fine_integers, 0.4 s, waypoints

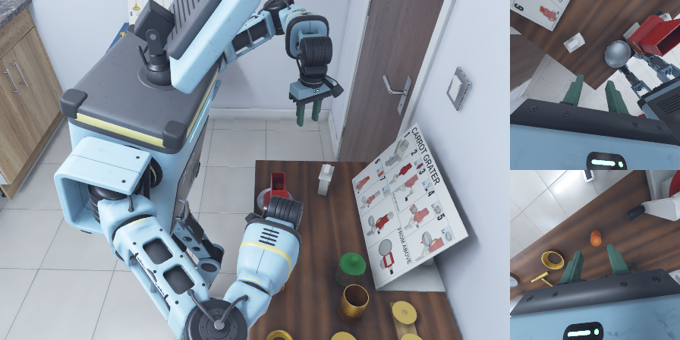R 356 -170 941, 0 0 -100, 16 99 0, 45. L 378 200 1134, 1 -2 -100, -78 -62 1, 41. Base. Camera 385 -692 1798, -13 70 -70, 98 18 0
35641,-17029,94100,2450,31316,-10,4473,37802,19969,113440,28180,-13601,190,4087,0,0,0

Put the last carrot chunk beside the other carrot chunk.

35854,-17016,86747,2443,31230,-26,4473,37818,19957,113437,28180,-13604,199,4087,14,-3,-5
